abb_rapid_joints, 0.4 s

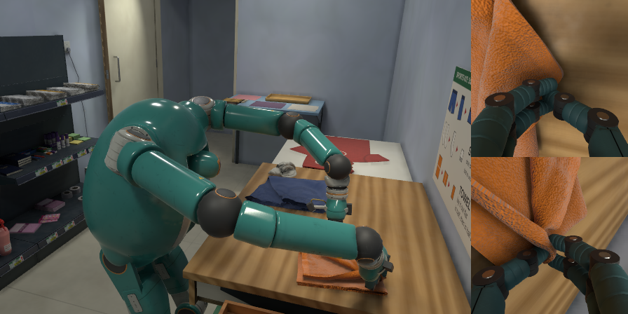R joints 86 50 -77 55 133 -51 -66, 670 -142 897, 25 67 -70, 25 66 71, 0, tips 0 -9 145, 12 6 147, -12 4 147. L joints 98 29 -80 70 92 -70 -31, 562 -29 879, 8 -19 -98, 4 98 -19, 0, tips 0 1 144, 12 0 146, -12 1 145. Torso joints 459. Base. Camera 544 -1020 1476, -26 91 -33, 96 29 3
T_ROB_R: MoveAbsJ [85.9,50.1,-77.0,55.4,133.4,-50.8,-66.1], vmax, fine, tool0;
T_ROB_R: g_MoveTo 0.0;
T_ROB_R: Set_thumb [0.0,-9.3,145.5];
T_ROB_R: Set_index [11.5,5.8,147.1];
T_ROB_R: Set_middle [-11.5,4.2,146.8];
T_ROB_L: MoveAbsJ [98.4,29.3,-80.4,69.6,91.9,-69.6,-31.4], vmax, fine, tool0;
T_ROB_L: g_MoveTo 0.0;
T_ROB_L: Set_thumb [0.0,0.9,143.7];
T_ROB_L: Set_index [11.5,-0.1,145.8];
T_ROB_L: Set_middle [-11.5,0.5,145.3];
Set_torso [458.9];
Set_base [0.0,0.0,0.0];

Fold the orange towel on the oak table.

T_ROB_R: Set_thumb [0.0,17.2,129.8];
T_ROB_R: Set_index [11.5,-14.9,135.0];
T_ROB_R: Set_middle [-11.5,-16.2,135.4];
T_ROB_L: MoveAbsJ [99.2,29.7,-79.8,70.0,92.3,-70.7,-31.1], vmax, fine, tool0;
T_ROB_L: g_MoveTo 0.3;
T_ROB_L: Set_thumb [0.0,-19.6,130.1];
T_ROB_L: Set_index [11.5,17.9,135.3];
T_ROB_L: Set_middle [-11.5,16.8,135.6];
Set_base [0.2,-0.2,0.0];
